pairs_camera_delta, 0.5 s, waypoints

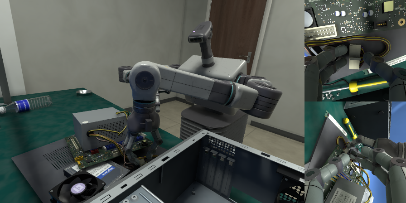R 7 40 623, 9 67 -73, 1 -74 -68, 18, tips 0 -18 146, 12 17 146, -12 17 147. L -29 161 512, -5 94 33, 91 -9 39, 25, tips 0 22 145, 12 -21 146, -12 -21 147. Camera 355, 5 -95 -31

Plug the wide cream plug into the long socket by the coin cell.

R: grip=-1 thumb thumb_x=+0 thumb_y=+0 thumb_z=+0 index index_x=+0 index_y=-1 index_z=+0 middle middle_x=+0 middle_y=+0 middle_z=+0 | L: position x=-1 y=+16 z=+6 rotation rx=+0.0 ry=-0.1 rz=+0.0 grip=+1 thumb thumb_x=+0 thumb_y=+0 thumb_z=+0 index index_x=+0 index_y=+0 index_z=+0 middle middle_x=+0 middle_y=+0 middle_z=+0
